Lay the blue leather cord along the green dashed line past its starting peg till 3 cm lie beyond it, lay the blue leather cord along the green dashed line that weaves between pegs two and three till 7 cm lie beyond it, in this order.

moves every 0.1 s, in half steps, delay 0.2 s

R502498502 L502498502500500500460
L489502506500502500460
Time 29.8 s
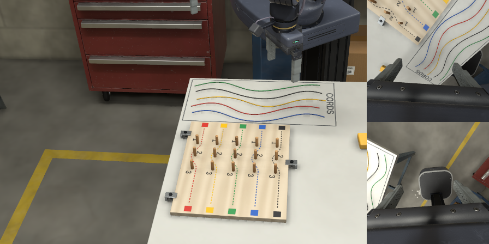C539 R483735678500600500460500591110e515653745 L547738583500600500460500591110e583651647

L469510510500502500460
L444520517500504500500
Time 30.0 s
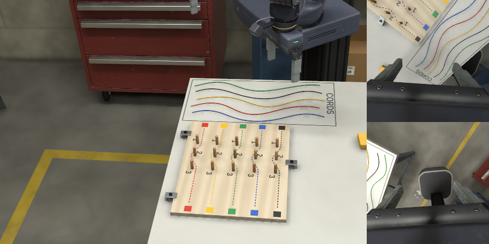C539 R483735678500600500460500591110e515653745 L547738583500600500460500592110e583651647

L424530524500508500460
L411534527500510500460
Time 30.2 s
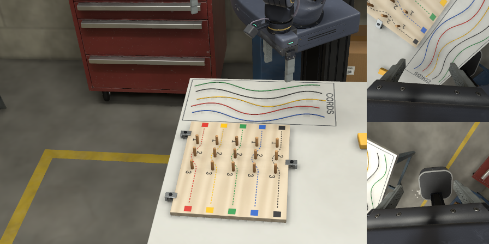C539 R484735677500600500460500591110e515653745 L542740584500600500461500592089e582652646

L407536528498510502460
L407538526498508502467
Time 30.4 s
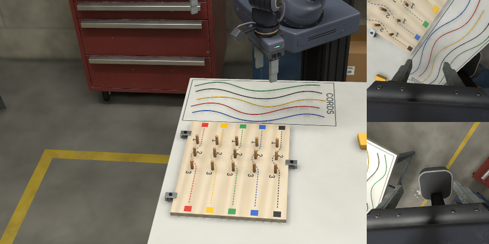C539 R483735677500600500460500591110e515653745 L534743586500600501464500593060e578653644

L407540526500508500500
L409542525500508500500
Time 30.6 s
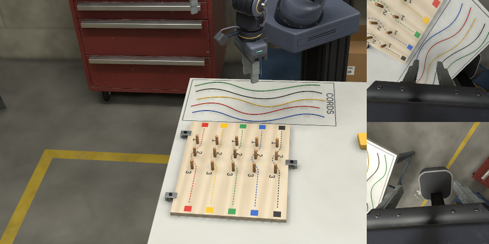C539 R483735677500600500460500591110e515653745 L523748589500600500467500594031e573655642

L409544527500510502500
L413546525500510502500
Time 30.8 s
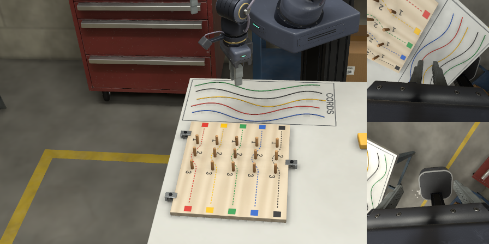C539 R484735677500600500460500591110e515653745 L514752592501600500470500595020e567658639

L415550526500508500500
L422554523500508500500
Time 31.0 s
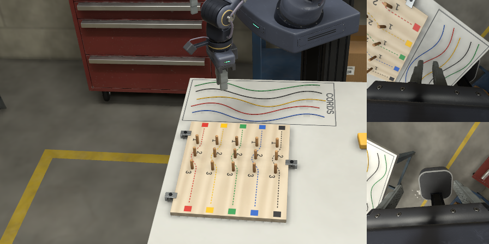C539 R483735677500600500460500591110e515653745 L504757594500600500473500596020e561661637

L435554520500508502500
L456548514498506502500
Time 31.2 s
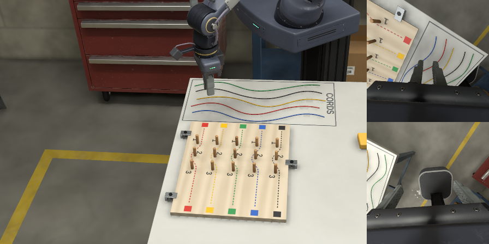C539 R483735677500600500460500591110e515653745 L495763597501600501476500597020e553665635

L478538508498504502500
L491524504
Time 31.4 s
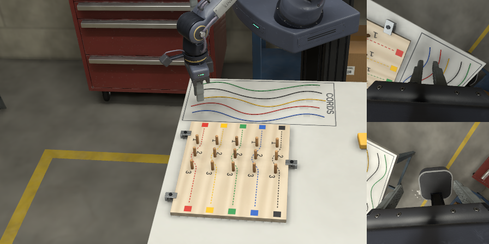C539 R483735677500600500460500591110e515653745 L488769599500600501479500598020e547670634

hold
L502500502
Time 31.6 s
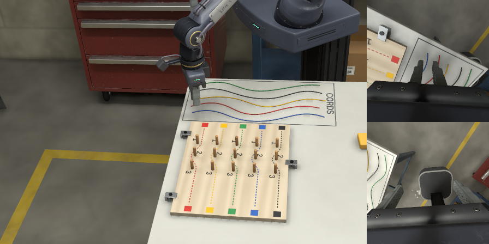C539 R483735677500600500460500591110e515653745 L486773599500600500480500598020e544673634

hold
hold
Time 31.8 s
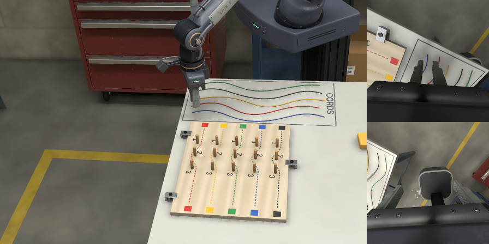C539 R484735677500600500460500591110e515653745 L486774599500600500480500598020e544673633

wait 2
L501496504
hold
L501496504
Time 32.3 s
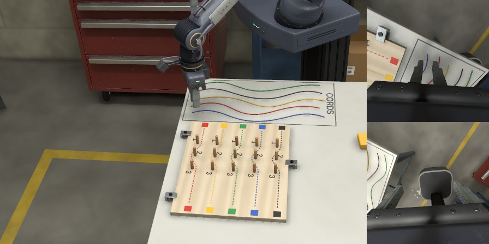C539 R483735677500600500460500591110e515653745 L486774599500600500480500598020e544673633

hold
hold
L502516500
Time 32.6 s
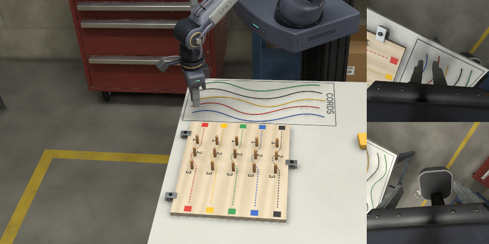C539 R483735677500600500460500591110e515653745 L486774599500600500480500598020e544673633

L500534498500498500500
L500536498
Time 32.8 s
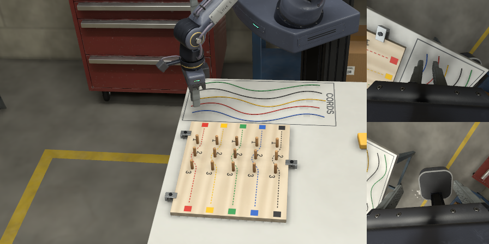C539 R483735677500600500460500591110e515653745 L486774599500600500480500598020e544673633

L500524500500498500500
L502514502
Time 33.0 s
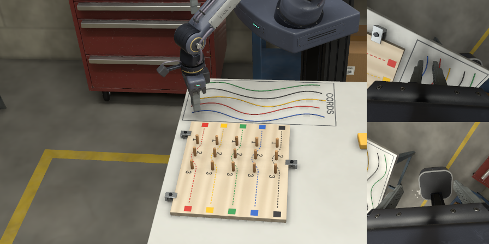C539 R483735677500600500460500591110e515653745 L486778599500600500479500598020e543675633

L502508502
hold
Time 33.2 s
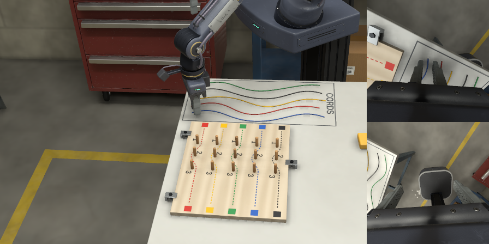C539 R483735677500600500460500591110e515653745 L486781599500600500479500598020e542677632

hold
L501500504500500500480
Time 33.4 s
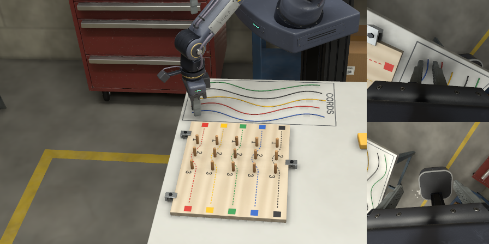C539 R484735677500600500460500591110e515653745 L486781599500600500479500598020e541677632

hold
hold
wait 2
